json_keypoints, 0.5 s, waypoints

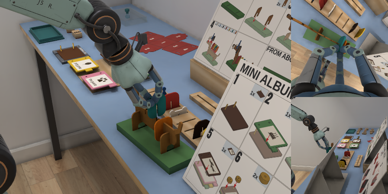R 374 -9 945, 47 2 -88, 1 -100 -2, 0, tips 0 -9 146, 5 5 145, -6 5 144. Base. Camera -113 -779 1429, 46 75 -46, 84 -55 -5
{"arm": {"points": [317.3, -12.0, 1050.8, 374.0, 0.6, 945.3, 374.3, -19.4, 945.0], "thumb": [0.0, -9.0, 145.9], "index": [4.6, 5.0, 145.2], "middle": [-5.9, 5.1, 144.2]}, "base": [0.0, 0.0, 0.000]}

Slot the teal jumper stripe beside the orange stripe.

{"arm": {"points": [316.9, -12.1, 997.9, 373.6, 9.4, 892.6, 374.1, -28.1, 891.9], "thumb": [0.0, 12.1, 132.1], "index": [-18.2, -11.2, 125.2], "middle": [15.9, -8.9, 126.3]}}
